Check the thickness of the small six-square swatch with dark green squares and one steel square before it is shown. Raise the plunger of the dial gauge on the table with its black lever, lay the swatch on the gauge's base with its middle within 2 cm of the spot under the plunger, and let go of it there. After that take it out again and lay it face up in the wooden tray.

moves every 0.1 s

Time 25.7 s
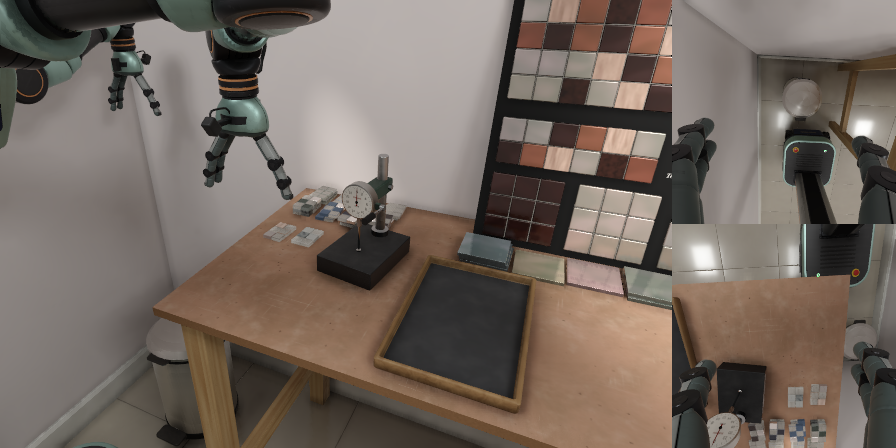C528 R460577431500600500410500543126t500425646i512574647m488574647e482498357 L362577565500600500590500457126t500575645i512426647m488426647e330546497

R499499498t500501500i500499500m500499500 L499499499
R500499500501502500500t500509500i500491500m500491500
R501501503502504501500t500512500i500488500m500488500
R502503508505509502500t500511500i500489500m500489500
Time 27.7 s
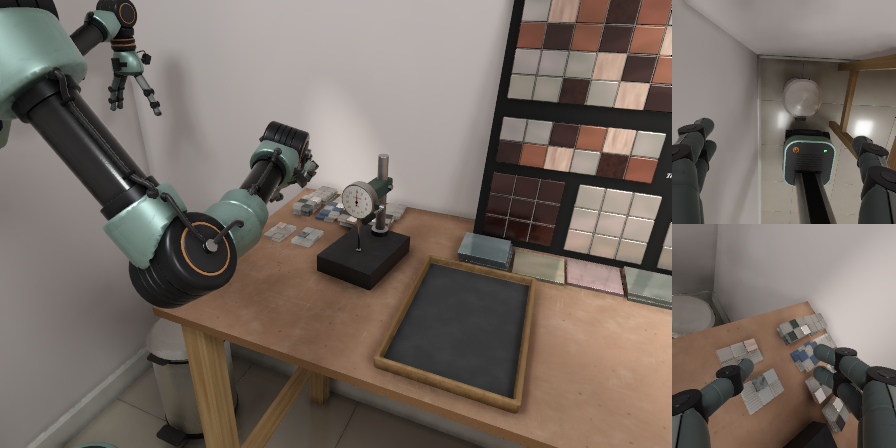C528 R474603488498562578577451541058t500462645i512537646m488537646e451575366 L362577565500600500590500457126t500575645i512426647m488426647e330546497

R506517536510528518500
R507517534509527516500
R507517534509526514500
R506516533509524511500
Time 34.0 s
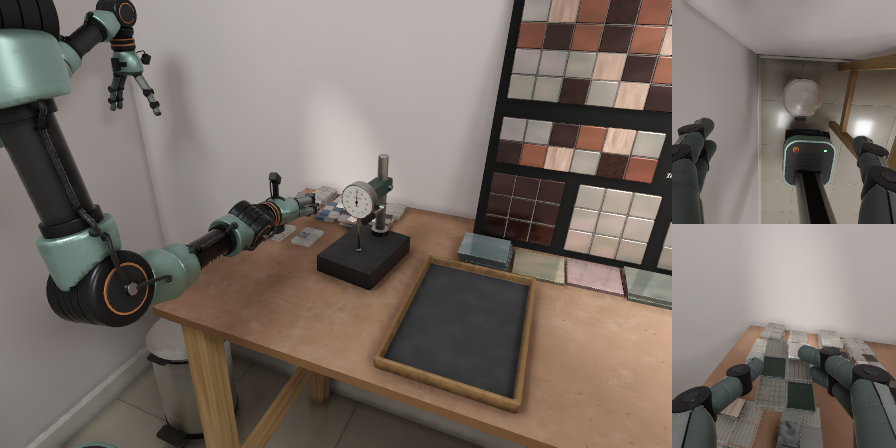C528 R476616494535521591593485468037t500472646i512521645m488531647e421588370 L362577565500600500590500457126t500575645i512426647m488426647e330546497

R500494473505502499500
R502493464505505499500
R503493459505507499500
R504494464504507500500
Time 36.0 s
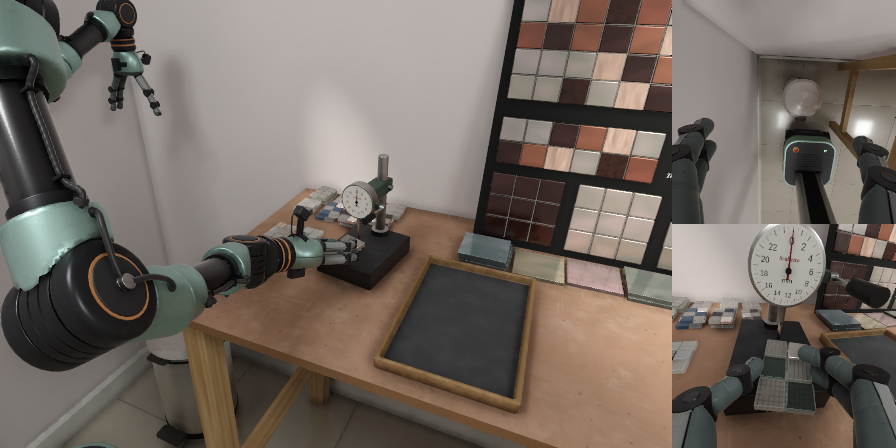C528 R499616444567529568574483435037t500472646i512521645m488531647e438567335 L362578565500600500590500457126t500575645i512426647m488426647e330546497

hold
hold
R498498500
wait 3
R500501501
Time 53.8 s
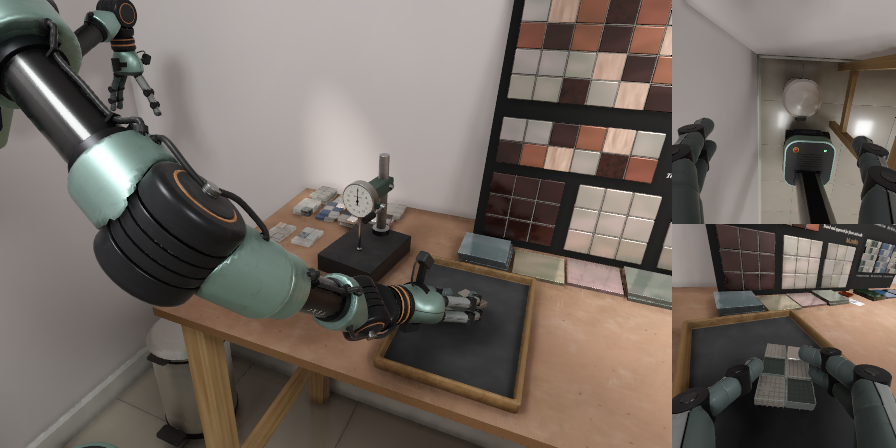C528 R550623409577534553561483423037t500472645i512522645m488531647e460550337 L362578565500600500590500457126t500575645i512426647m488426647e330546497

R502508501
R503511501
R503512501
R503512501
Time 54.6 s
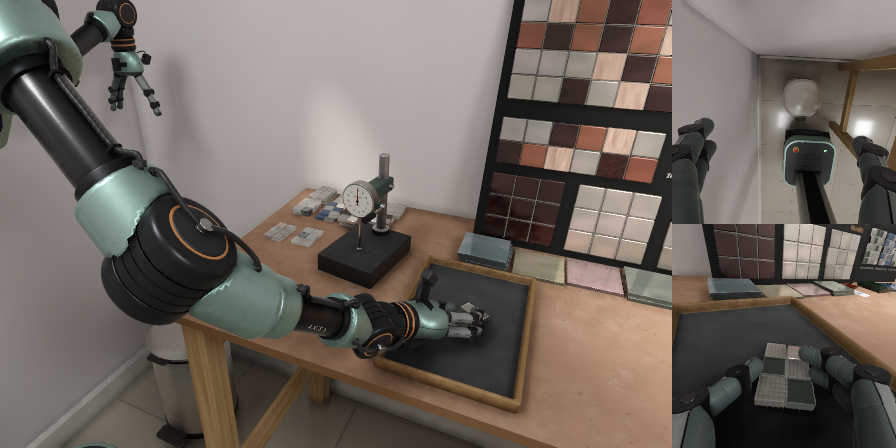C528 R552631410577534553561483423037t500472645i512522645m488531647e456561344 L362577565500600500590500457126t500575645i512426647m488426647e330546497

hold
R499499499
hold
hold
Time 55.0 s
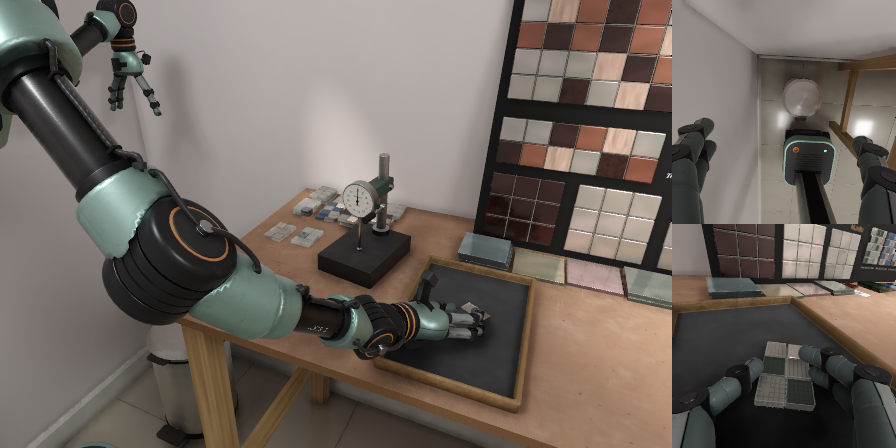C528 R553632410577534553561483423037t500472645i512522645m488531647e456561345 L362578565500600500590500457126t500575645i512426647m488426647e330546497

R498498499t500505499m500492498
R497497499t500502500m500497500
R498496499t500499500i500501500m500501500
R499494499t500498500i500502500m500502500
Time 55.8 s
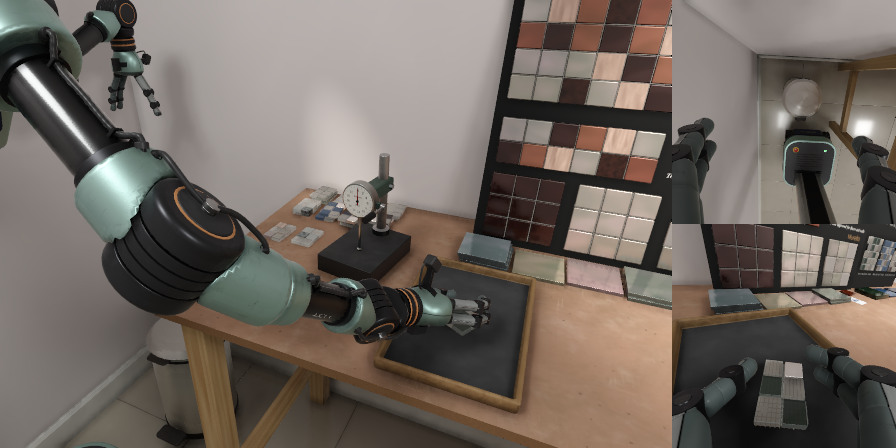C528 R554623411577534553561483423055t500463645i512532646m488539647e459555341 L362577565500600500590500457126t500575645i512426647m488426647e330546497

R510465508i500514501m500506499
R511468509i500508500
R509474508i500504501m500501500
R505483504t500499500
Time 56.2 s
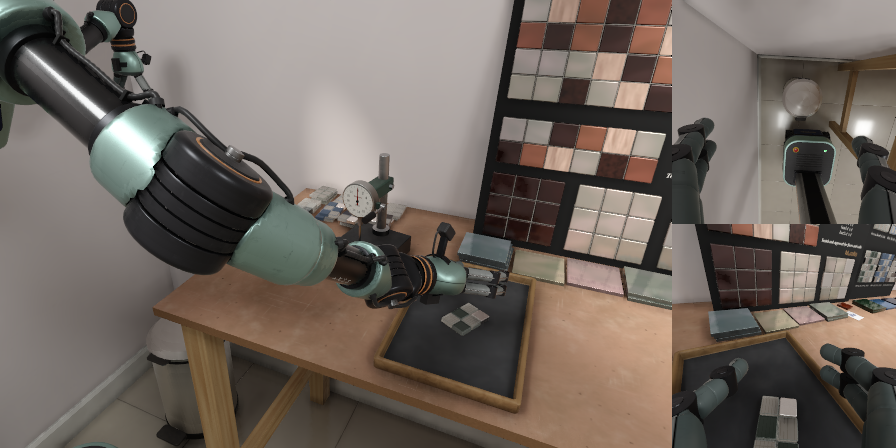C528 R558612415577534553561483423069t500457645i512543646m488543646e466543340 L362578565500600500590500457126t500575645i512426647m488426647e330546497

R502489501
hold
R499498499
hold
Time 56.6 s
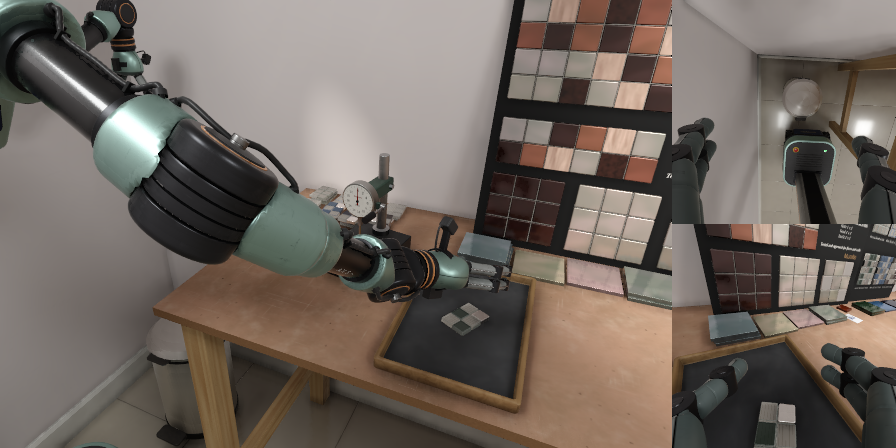C528 R559610415577534553561483423070t500456645i512543647m488544647e468541340 L362577565500600500590500457126t500575645i512426647m488426647e330546497

hold
hold
hold
hold
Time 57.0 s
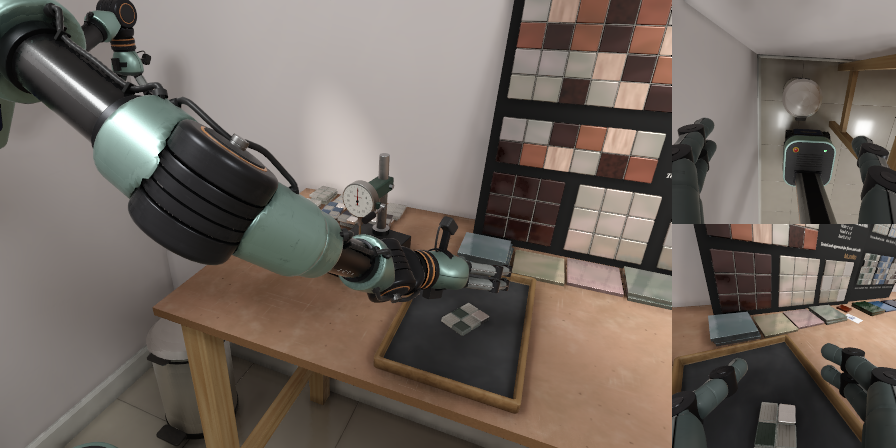C528 R559610415577534553561483423070t500456645i512543647m488544647e468541340 L362578565500600500590500457126t500575645i512426647m488426647e330546497

hold
hold
hold
hold
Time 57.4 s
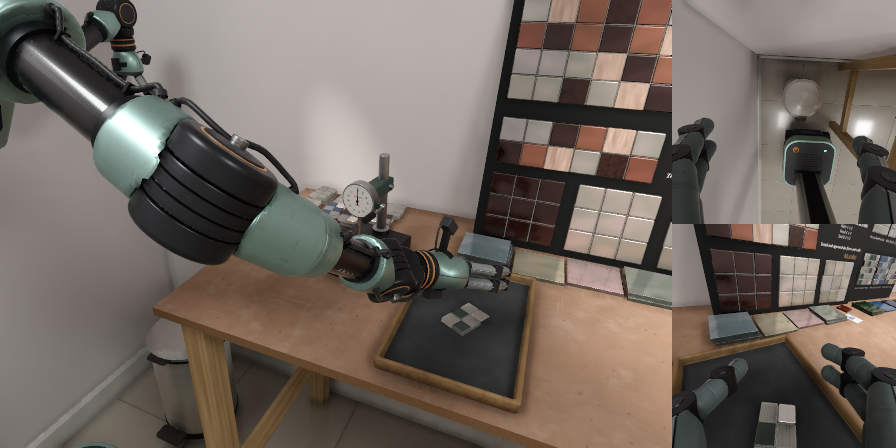C528 R559610415577534553561483423070t500456645i512543647m488544647e468541340 L362577565500600500590500457126t500575645i512426647m488426647e330546497

done
